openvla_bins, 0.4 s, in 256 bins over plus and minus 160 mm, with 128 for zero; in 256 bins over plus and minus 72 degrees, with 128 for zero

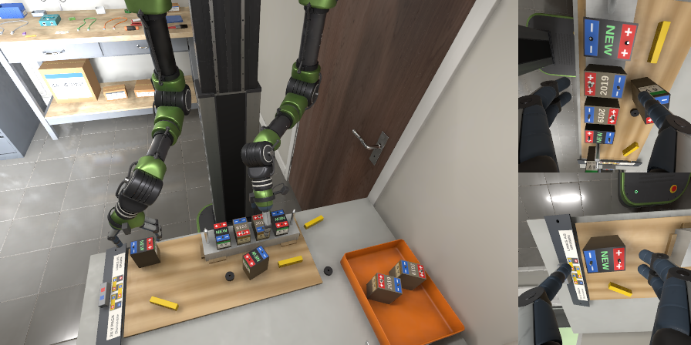R -370 205 822, -4 69 73, 95 -19 23, 96, tips 0 -57 146, 12 56 147, -12 56 147. L 8 150 890, -4 68 73, 27 71 -65, 97, tips 0 58 145, 12 -56 147, -12 -56 147. Base. Camera 901, 4 -68 -73

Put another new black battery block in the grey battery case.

129 139 137 129 128 128 176 128 133 128 128 124 128 128 123 128 127 137 138 128 127 129 173 128 123 128 128 132 128 128 133 128 128 128 128
